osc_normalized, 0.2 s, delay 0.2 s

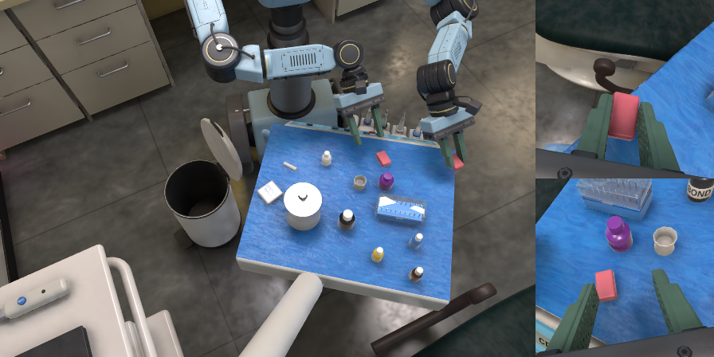R 516 125 827, 73 16 -67, 22 -98 0, 51. L 611 318 810, 69 19 -70, 27 -96 1, 24. Camera 1084 -141 1743, -48 0 -88, 14 99 -8

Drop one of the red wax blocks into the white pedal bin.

[0.054, 0.079, -0.162, -0.003, 0.001, 0.012, 0.29, 0.005, -0.001, 0.032, 0.000, 0.000, 0.000, 0.67]
